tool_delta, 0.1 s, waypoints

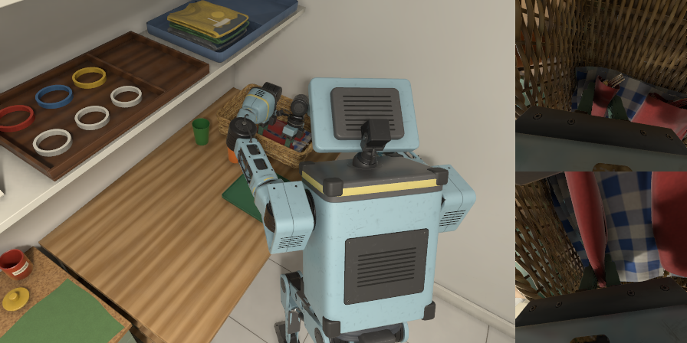R 200 1033 1073, -13 97 -21, 51 25 82, 14. L 89 1033 1146, -12 97 -21, 51 24 83, 23. Base. Camera 1867, 5 74 67, 100 -7 0

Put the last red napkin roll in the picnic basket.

R499500501500499499505 L500500500500501500510 B500500500
